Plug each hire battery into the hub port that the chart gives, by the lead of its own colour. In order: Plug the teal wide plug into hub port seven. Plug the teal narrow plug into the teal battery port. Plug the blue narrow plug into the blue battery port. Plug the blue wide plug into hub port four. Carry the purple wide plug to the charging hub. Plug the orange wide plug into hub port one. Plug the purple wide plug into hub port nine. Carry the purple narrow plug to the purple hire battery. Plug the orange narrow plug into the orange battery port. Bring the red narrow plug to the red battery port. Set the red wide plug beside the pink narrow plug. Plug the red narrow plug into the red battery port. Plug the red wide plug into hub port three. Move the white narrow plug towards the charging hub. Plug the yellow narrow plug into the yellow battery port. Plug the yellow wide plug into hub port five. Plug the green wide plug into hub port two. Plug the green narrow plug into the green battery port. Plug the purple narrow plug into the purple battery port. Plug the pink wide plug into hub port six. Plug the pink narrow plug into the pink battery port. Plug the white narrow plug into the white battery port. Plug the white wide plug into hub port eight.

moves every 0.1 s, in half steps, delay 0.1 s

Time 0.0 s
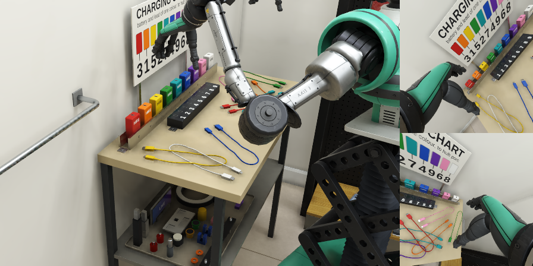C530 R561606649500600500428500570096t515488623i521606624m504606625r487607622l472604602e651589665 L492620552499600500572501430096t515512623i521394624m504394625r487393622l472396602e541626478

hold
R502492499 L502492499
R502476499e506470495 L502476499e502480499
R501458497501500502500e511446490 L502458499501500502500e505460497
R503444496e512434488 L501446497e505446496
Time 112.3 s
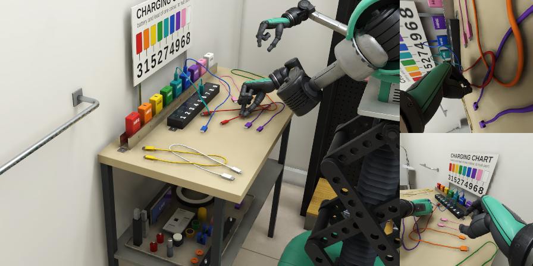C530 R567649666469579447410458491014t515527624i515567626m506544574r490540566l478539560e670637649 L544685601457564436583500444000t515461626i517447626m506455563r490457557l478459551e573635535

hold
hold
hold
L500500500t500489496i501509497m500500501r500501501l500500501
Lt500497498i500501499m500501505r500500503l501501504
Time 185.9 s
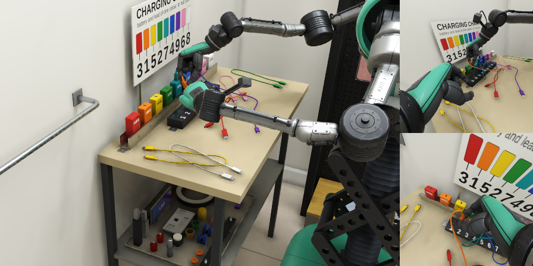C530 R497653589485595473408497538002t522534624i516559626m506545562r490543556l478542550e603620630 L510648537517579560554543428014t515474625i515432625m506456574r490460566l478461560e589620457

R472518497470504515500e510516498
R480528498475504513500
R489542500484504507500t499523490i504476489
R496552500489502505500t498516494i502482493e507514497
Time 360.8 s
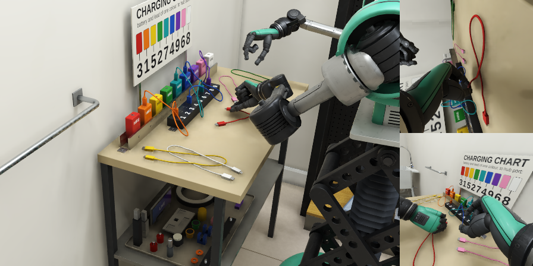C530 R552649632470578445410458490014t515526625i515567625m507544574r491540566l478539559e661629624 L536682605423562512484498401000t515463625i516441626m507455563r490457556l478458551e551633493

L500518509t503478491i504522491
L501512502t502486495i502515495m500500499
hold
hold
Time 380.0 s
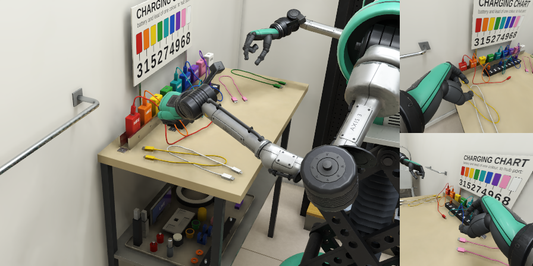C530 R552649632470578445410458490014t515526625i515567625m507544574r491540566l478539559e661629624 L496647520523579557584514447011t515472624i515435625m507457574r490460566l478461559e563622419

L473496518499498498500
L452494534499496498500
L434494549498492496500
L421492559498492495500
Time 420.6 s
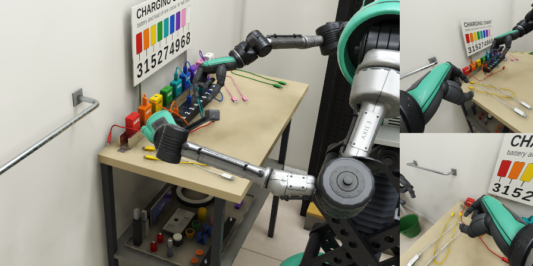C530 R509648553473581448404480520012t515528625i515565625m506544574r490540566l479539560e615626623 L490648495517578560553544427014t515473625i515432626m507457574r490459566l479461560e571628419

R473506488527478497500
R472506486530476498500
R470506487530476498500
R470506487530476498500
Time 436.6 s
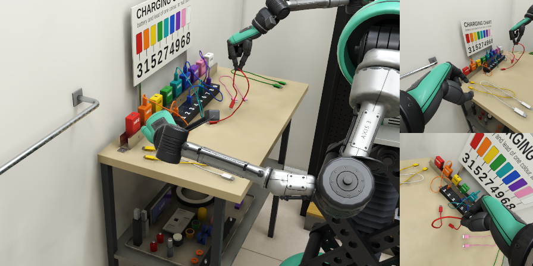C530 R537645605499600496401499512000t516540625i518550625m507545563r490543556l478542551e638597642 L490648495517578560553544427014t515473625i515432626m507457574r490459566l479461560e571628419

R498506516504490500500
R501512502503492501500
R503518492502492499500e498498501
R504524483504492498500
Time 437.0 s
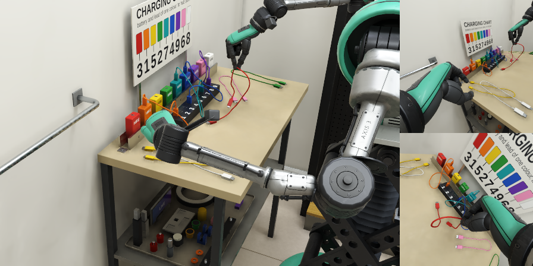C530 R537647610499600500400499504000t516540625i518550625m507545563r490543556l478542551e640596643 L490648495517578560553544427014t515473625i515432626m507457574r490459566l479461560e571628419

R504528479504492500500
R506530473504492500500
R507528471504492500500
R508528468504492500500
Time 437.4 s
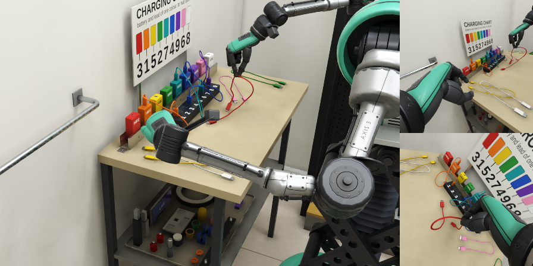C530 R538652605500600503400500498000t516540625i518550625m507545563r490543556l478542551e638598642 L490648495517578560553544427014t515473625i515432626m507457574r490459566l479461560e571628419

R509530466504494500500
R511530465504494500500
R512530464504494500500
R511530465504494500500
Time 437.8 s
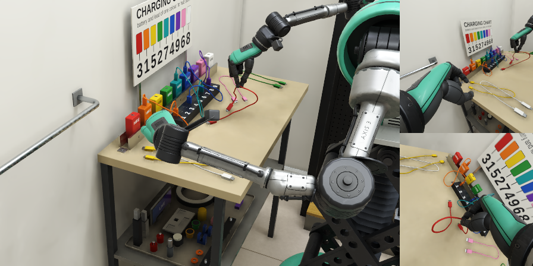C530 R540659598499600506400500493000t516540625i518550625m507545563r490543556l478542551e636601641 L490648495517578560553544427014t515473625i515432626m507457574r490459566l479461560e571628419

R511530465504494500500
R510532467504496500500
R509534470504498500500
R508534468503498501500
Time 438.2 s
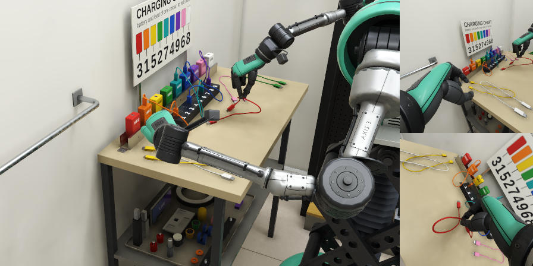C530 R541664592499600509401500489000t516540625i518550625m507545563r490543556l478542551e634605640 L490648495517578560553544427014t515473625i515432626m507457574r490459566l479461560e571628419

R509534470503496501500
R509534470504496500500
R508534473504498500500
R507532475
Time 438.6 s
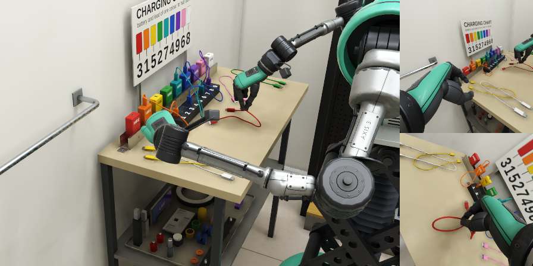C530 R543672586498599512401500487000t516540625i518550625m507545563r490543556l478542551e632610638 L490648495517578560553544427014t515473625i515432626m507457574r490459566l479461560e571628419

R506532480
R505530482e492512492
R505530482
R502524486
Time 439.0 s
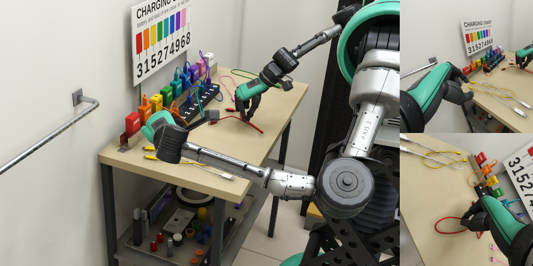C530 R545680580498599513401500487000t516540625i518550625m507545563r490543556l478542551e630614635 L490648495517578560553544427014t515473625i515432626m507457574r490459566l479461560e571628419

R504518489
hold
hold
hold
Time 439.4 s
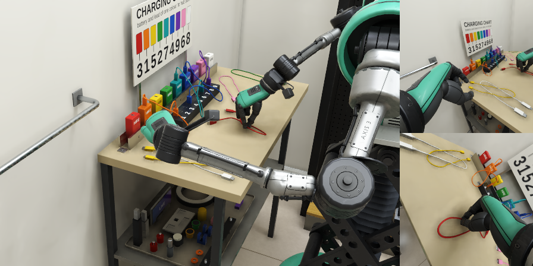C530 R545684578498599513401500486000t516540625i518550625m507545563r490543556l478542551e629617634 L490648495517578560553544427014t515473625i515432626m507457574r490459566l479461560e571628419

hold
hold
Rt501518494i502485494m500500501r500499501l500499501
R500500500t500502498i500501499m500499505r500499502l501498503
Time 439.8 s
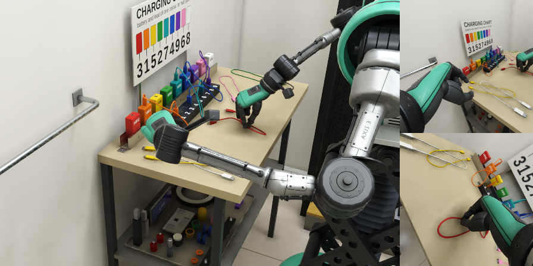C530 R545683578498599513401500487000t516540625i518550625m507545563r490543556l478542551e629617634 L490648495517578560553544427014t515473625i515432626m507457574r490459566l479461560e571628419

Rt500484500i498519501m500498508r500499505l501498506
Rt500478499i498528501m500500506r500498506l501498507
Rt500479499i498527498m499500506r500499504
Rt500489499i499512498m500499503l500500503
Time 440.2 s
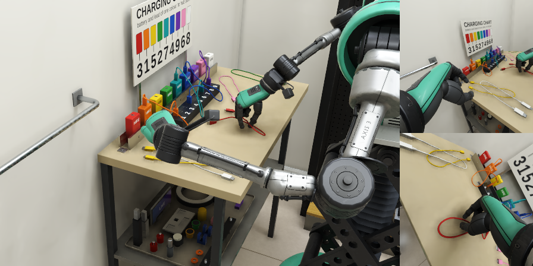C530 R545684578498599513401500487011t515528625i516564627m507543570r490542561l479539556e629617634 L490648495517578560553544427014t515473625i515432626m507457574r490459566l479461560e571628419

Rt500497500i500502500m500500503r500500502
Ri500498501
Rr500500502
Rr500500502
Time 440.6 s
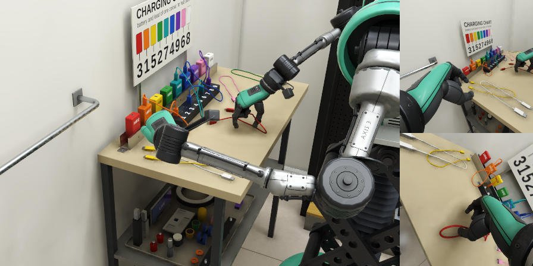C530 R545684578498599513401500487027t515518624i515576626m507543574r490541564l478539559e629617634 L490648495517578560553544427014t515473625i515432626m507457574r490459566l479461560e571628419

hold
Rr500499501
hold
R500496500
R499488498
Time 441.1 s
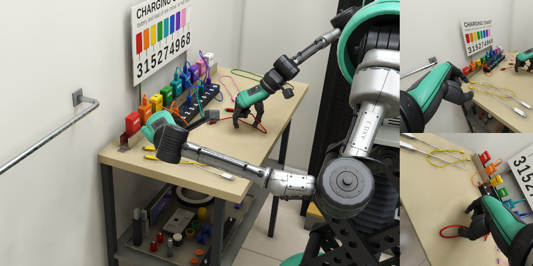C530 R545684578498599513401500487027t515518625i515576626m507544574r490540566l478539559e629617634 L490648495517578560553544427014t515473625i515432626m507457574r490459566l479461560e571628419

R501478497
R503468497
R501462497500498500500
R502460504503496501500
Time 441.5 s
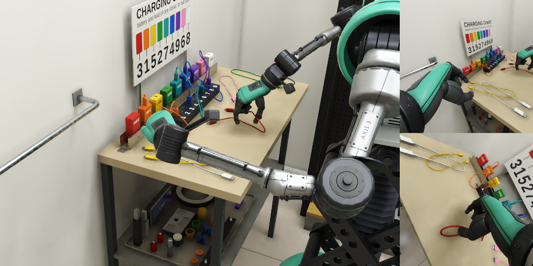C530 R545678578498599513401500486027t515518625i515576626m507544574r490540566l478539559e629615635 L490648495517578560553544427014t515473625i515432626m507457574r490459566l479461560e571628419

R502458514503490501500
R501452528504484500500
R503450536505480502500
R502450539507478501500
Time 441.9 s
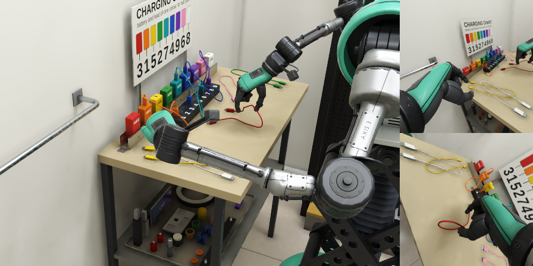C530 R546669582496599516403500478027t515518625i515576626m507544574r490540566l478539559e631610638 L490648495517578560553544427014t515473625i515432626m507457574r490459566l479461560e571628419

R502456534507480501500
R501466526504484500500
R501480517503490501500
hold
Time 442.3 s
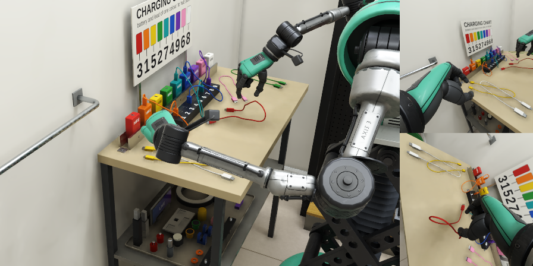C530 R546661588493598519406500465027t515518625i515576626m507544574r490540566l478539559e637603641 L490648495517578560553544427014t515473625i515432626m507457574r490459566l479461560e571628419

hold
R500500500
hold
hold
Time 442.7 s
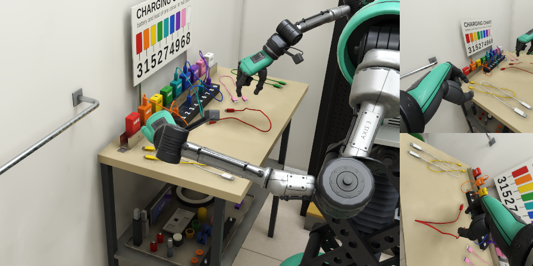C530 R546660589492598519407500464027t515518625i515576626m507544574r490540566l478539559e638602641 L490648495517578560553544427014t515473625i515432626m507457574r490459566l479461560e571628419

hold
hold
hold
R497498499
R491494500
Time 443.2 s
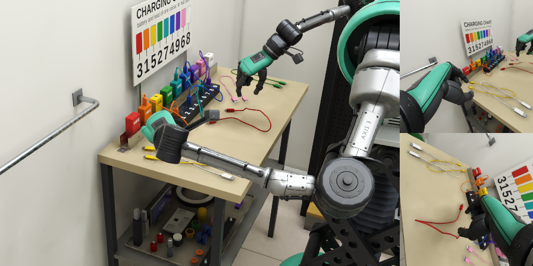C530 R546660589492598519407500464027t515518625i515576626m507544574r490540566l478539559e637602641 L490648495517578560553544427014t515473625i515432626m507457574r490459566l479461560e571628419

R484488503498500501500
R477484503e491514495
R473480503497498499500e490524491
R471476504496498500500e489528490
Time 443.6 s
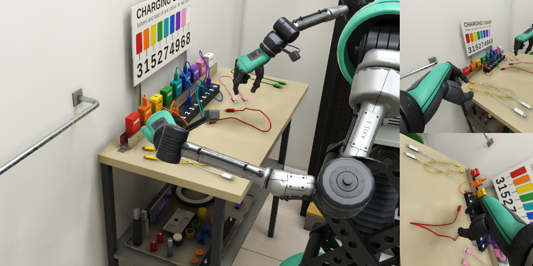C530 R543658589492598518407499464027t515518625i515576626m507544574r490540566l478539559e636603641 L490648495517578560553544427014t515473625i515432626m507457574r490459566l479461560e571628419

R468470507494498501500e488530488
R465468509489498500500e489536485
R466466513487500499500e490540483
R469466520485500500500e493544479
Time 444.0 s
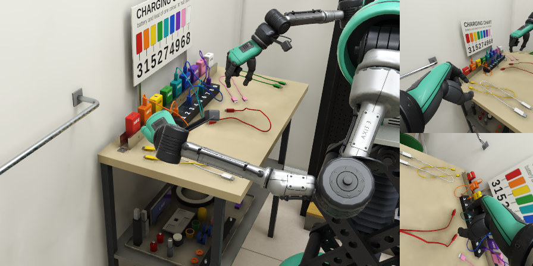C530 R536652590492599513407498463027t515518625i515576626m507544574r490540566l478539559e633609638 L490648495517578560553544427014t515473625i515432626m507457574r490459566l479461560e571628419

R475466527483500501500e496546476
R480468533478500501500e499548474
R487472541474500501500e504550470
R495478548472502501500e510552467
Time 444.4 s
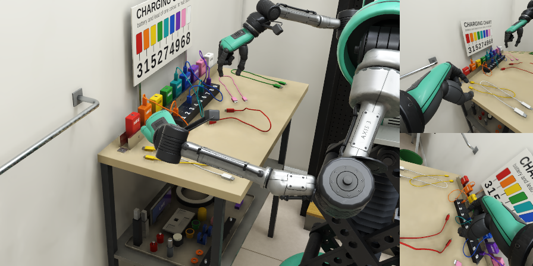C530 R531646594492600502407494463027t515518625i515576626m507544574r490540566l478539559e632619633 L490648495517578560553544427014t515473625i515432626m507457574r490459566l479461560e571628419

R503482557471502504500e513548466
R514490562469502505500e517548464
R523496566470504507500e521546462
R531504570471506508500e524542461
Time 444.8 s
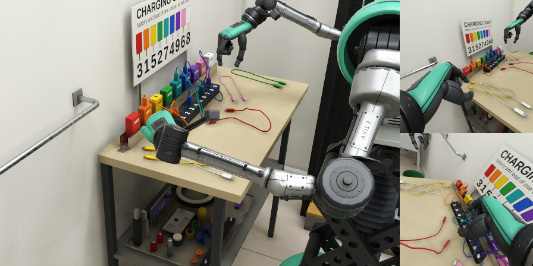C530 R531642606490597479407483467027t515518625i515576626m507544574r490540566l478539559e635629626 L490648495517578560553544427014t515473625i515432626m507457574r490459566l479461560e571628419

R540510570471506508500e527538462
R546516569474508509500e528534464
R550520563476508510500e527530466
R551520556479508512500e526524469
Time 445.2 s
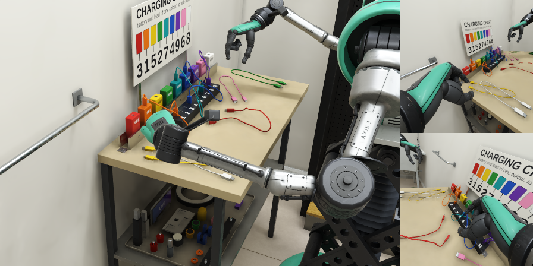C530 R539643620482590459407471476027t515518625i515576626m507544574r490540566l478539559e641638618 L490648495517578560553544427014t515473625i515432626m507457574r490459566l479461560e571628419

R549520551483508510500e523520472
R545518542486508508500e521514478
R536516532490506507500e516510482
R528512523493504503500e512508488
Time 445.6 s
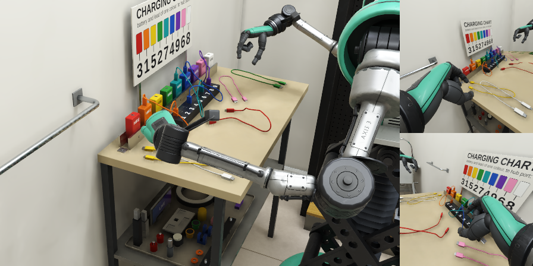C530 R549647630472581449409461487027t515518625i515576626m507544574r490540566l478539559e646642612 L490648495517578560553544427014t515473625i515432626m507457574r490459566l479461560e571628419

R517508514496504502500e508504492
R507502506498502501500
hold
hold
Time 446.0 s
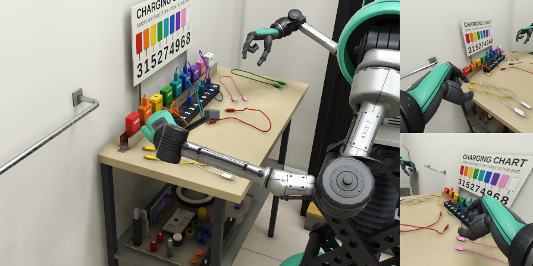C530 R553649633469579447410458491027t515518625i515576626m507544574r490540566l478539559e648643610 L490648495517578560553544427014t515473625i515432626m507457574r490459566l479461560e571628419

hold
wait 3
L502504504497500499500
L506514513496500500500
L508526523492502501500e499512512
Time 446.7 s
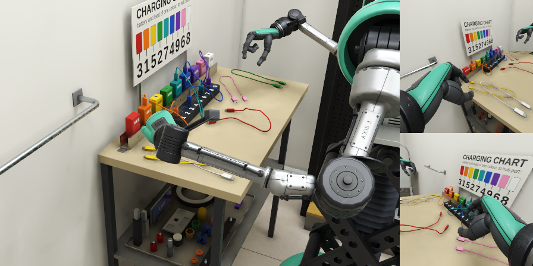C530 R552649633469579447410458491027t515518625i515576626m507544574r490540566l478539559e648643610 L490649495518579559553543427014t515473625i515432626m507457574r490459566l479461560e570628419

L511536535489502500500e498520521
L512544547487502501500e496524526
L518552560484504503500e496526530
L521554572481504506500e494530536
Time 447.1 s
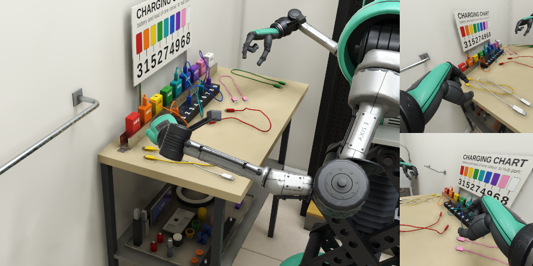C530 R552649633469579447410458491027t515518625i515576626m507544574r490540566l478539559e648643610 L492656502518583553552538423014t515473625i515432626m507457574r490459566l479461560e570631423

L523552582480506509500e493530543
L526548593480506513500e491532548
L529538605482508519500e491530554
L532526617483508525500e490532561
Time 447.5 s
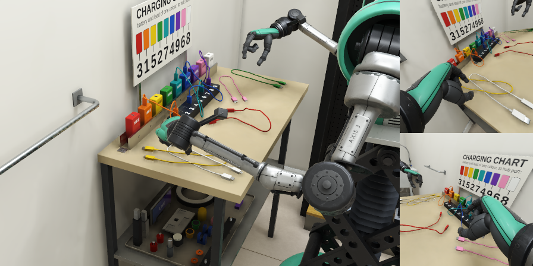C530 R552649633469579447410458491027t515518625i515576626m507544574r490540566l478539559e648643610 L497668518515590540547529416014t515473625i515432626m507457574r490459566l479461560e568637432

L534512627484510529500e486528567
L541502637487510530500
L549494647488512532500
L563496652483514531500e473512593
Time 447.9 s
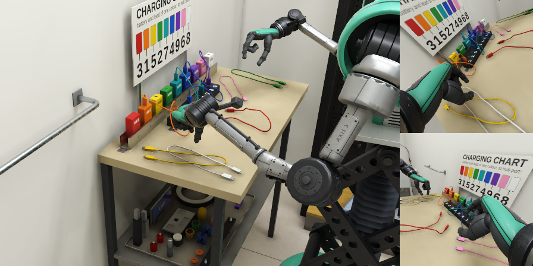C530 R552649633469579447410458491027t515518625i515576626m507544574r490540566l478539559e648644610 L503672541502596529537527411014t515473625i515432626m507457574r490459566l479461560e565643446

L572500648480514529500e466500596
L573500636477512528500e464490597
L571496622479510531500e468484595
L566492604480510535500e470476590
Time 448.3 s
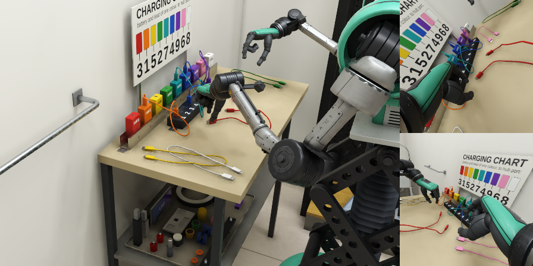C530 R552649633469579447410458491027t515518625i515576626m507544574r490540566l478539559e648643610 L517672575482597515521519404014t515473625i515432626m507457574r490459566l479461560e559644467

L557488591482508539500e474472584
L546484576485504541500e477468578
L539480564490504542500e482466567
L532476553494504542500e485466559
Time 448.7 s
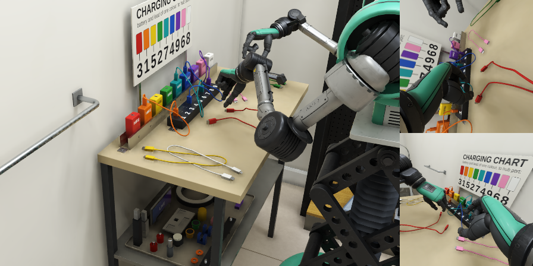C530 R552649633469579447410458491027t515518625i515576626m507544574r490540566l478539559e648644610 L529669595456590504512510401014t515473625i515432626m507457574r490459566l479461560e553638485

L525476546498502540500e488468551
L520476539500502535500e492470545
L516476530502502530500e494474536
L512478523502502525500e494480527
